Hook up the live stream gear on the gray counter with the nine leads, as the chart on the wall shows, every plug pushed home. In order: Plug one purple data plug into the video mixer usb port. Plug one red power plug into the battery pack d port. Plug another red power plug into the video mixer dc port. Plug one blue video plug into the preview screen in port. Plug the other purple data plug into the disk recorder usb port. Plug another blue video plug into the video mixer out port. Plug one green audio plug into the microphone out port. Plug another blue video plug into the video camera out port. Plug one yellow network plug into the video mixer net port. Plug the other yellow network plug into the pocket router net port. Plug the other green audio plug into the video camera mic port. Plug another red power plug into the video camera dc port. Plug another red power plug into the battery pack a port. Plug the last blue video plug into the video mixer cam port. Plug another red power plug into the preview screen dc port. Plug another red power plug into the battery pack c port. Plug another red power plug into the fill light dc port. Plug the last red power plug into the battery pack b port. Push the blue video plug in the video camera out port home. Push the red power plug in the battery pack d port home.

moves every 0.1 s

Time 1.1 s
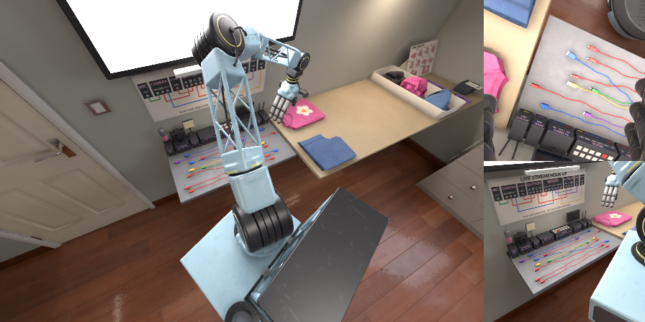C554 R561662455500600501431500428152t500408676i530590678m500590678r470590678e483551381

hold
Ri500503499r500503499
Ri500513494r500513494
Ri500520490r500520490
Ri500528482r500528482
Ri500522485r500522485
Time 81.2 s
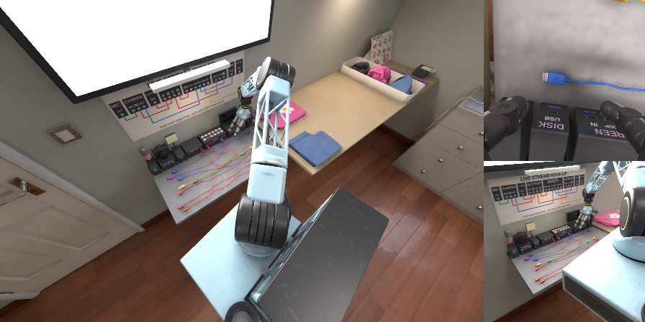C554 R505725491501600501425501434085t500444676i530625657m500553678r470624657e530586402

R496476504
R498486503
R499495502
hold
hold
hold
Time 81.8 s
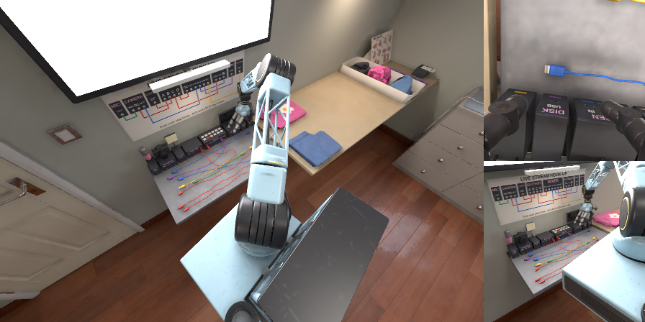C554 R504720492501600500425501434085t500444676i530625657m500553678r470625657e529583401

hold
hold
R501500500
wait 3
R502517500t500501500m500499500
R505534500500501500500t500505500m500495500
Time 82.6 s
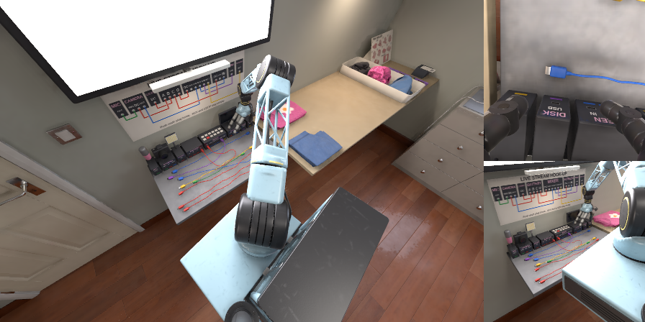C554 R505723493501600500425501434085t500445676i530625657m500553678r470625657e529585402

R504545500
R502539500
R500523499t500500499m500499500
Rt500504499i500498502m500494499r500498502
Rt500507499i500494505m500489498r500493506
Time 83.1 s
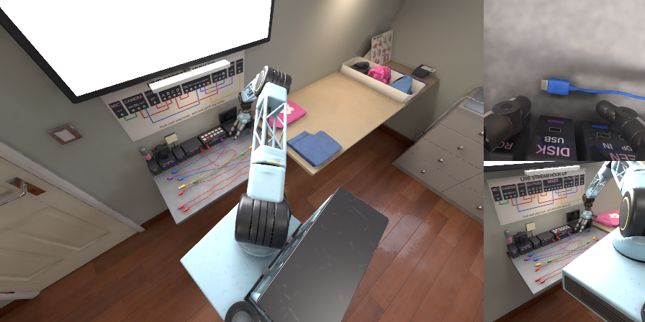C555 R506737492500600500425500434074t500450675i530624657m500547678r470625657e529596405

Rt500511499i500493506m500483497
Rt500501500i500501498m500502500r500501499
R500502500r500505496
R500504500m500510502r500506495
R500506500t500497501i500503498r500504496
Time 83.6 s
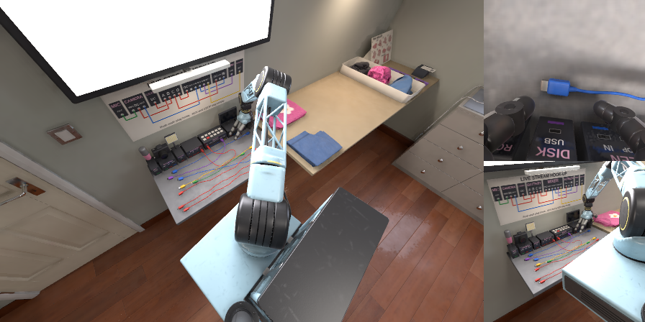C554 R506737492500600500425501434069t500453675i530624657m500546678r470626656e529596405

R500506500i500501500r500503497
R500506500r500501499
R500506500r500499500
R500507500r500500499
hold
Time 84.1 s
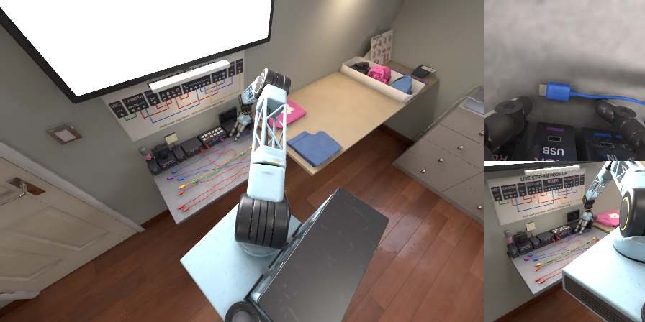C554 R506740492500600500425500434072t500451676i530624657m500546678r470622659e529598406

Rr500499501
R500500500r500499500
hold
Rr500501498
Rr500505494
Rr500509492
